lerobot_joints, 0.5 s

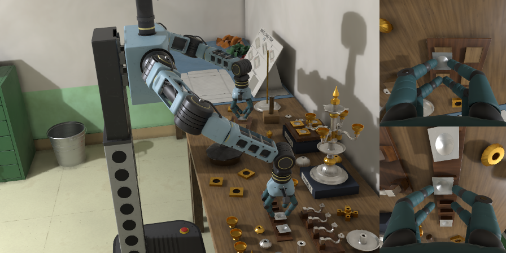R joints 58 77 -89 77 -81 59 0, 411 -499 31, 1 14 -99, -100 8 0, 32, tips 19 -24 131, 19 25 131, -19 24 131, -19 -24 131. L joints 57 42 -78 101 65 -84 38, 447 158 75, 0 0 -100, -94 33 0, 17, tips 18 16 131, 19 -18 131, -19 -7 127, -19 7 127. Torso joints 725. Base. Camera 8 -1685 967, 9 89 -45, 99 -14 -6
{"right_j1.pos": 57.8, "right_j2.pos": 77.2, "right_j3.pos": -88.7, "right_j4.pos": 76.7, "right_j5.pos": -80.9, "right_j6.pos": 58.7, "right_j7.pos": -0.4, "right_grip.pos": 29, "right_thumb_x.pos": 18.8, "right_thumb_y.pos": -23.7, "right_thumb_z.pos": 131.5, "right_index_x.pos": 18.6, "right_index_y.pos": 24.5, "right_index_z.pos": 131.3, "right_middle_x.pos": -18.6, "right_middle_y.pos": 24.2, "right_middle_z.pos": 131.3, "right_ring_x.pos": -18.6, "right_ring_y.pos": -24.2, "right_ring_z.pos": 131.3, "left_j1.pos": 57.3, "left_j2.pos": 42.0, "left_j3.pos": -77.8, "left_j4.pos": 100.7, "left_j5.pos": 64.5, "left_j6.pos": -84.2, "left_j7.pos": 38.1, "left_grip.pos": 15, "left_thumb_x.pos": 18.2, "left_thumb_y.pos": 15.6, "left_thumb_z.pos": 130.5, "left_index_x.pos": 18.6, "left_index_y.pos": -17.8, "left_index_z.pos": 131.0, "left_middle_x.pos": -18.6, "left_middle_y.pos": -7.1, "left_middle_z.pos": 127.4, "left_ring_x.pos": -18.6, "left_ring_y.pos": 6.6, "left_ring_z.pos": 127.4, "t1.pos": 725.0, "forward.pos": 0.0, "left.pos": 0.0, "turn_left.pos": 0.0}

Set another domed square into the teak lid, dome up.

{"right_j1.pos": 57.8, "right_j2.pos": 77.2, "right_j3.pos": -88.6, "right_j4.pos": 76.6, "right_j5.pos": -80.8, "right_j6.pos": 58.7, "right_j7.pos": -0.5, "right_grip.pos": 3, "right_thumb_x.pos": 18.8, "right_thumb_y.pos": -11.3, "right_thumb_z.pos": 129.1, "right_index_x.pos": 18.6, "right_index_y.pos": 8.1, "right_index_z.pos": 127.5, "right_middle_x.pos": -18.6, "right_middle_y.pos": 8.0, "right_middle_z.pos": 127.9, "right_ring_x.pos": -18.6, "right_ring_y.pos": -7.9, "right_ring_z.pos": 128.0, "left_j1.pos": 57.4, "left_j2.pos": 42.0, "left_j3.pos": -77.8, "left_j4.pos": 100.6, "left_j5.pos": 64.5, "left_j6.pos": -84.2, "left_j7.pos": 38.1, "left_grip.pos": 2, "left_thumb_x.pos": 18.3, "left_thumb_y.pos": 6.7, "left_thumb_z.pos": 127.5, "left_index_x.pos": 18.6, "left_index_y.pos": -3.4, "left_index_z.pos": 125.7, "left_middle_x.pos": -18.6, "left_middle_y.pos": -5.3, "left_middle_z.pos": 126.3, "left_ring_x.pos": -18.6, "left_ring_y.pos": 4.8, "left_ring_z.pos": 126.4, "t1.pos": 725.0, "forward.pos": 0.0, "left.pos": 0.0, "turn_left.pos": 0.0}
